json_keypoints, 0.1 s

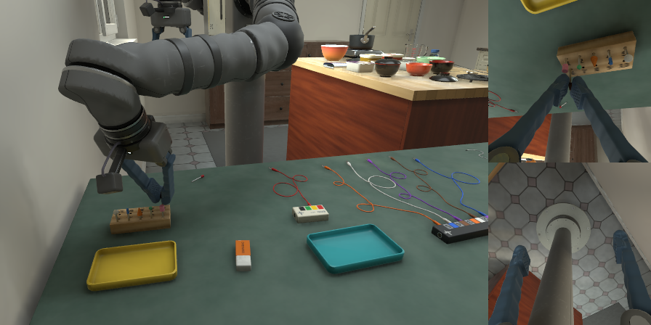R 290 178 211, 0 0 -100, 78 -62 0, 124. L 415 596 54, -28 -38 -88, 79 -61 1, 3. Camera 486 1138 336, -36 -85 -39, -92 39 1
{"right": {"points": [290.1, 177.5, 330.7, 233.9, 222.5, 210.7, 346.4, 132.7, 210.6]}, "left": {"points": [448.3, 641.2, 159.8, 424.0, 588.6, 54.1, 405.4, 602.9, 53.8]}}

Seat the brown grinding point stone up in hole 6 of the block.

{"right": {"points": [290.3, 177.8, 330.5, 234.0, 222.8, 210.6, 346.5, 132.9, 210.5]}, "left": {"points": [443.1, 635.6, 165.9, 420.9, 588.3, 57.3, 404.6, 601.6, 56.9]}}
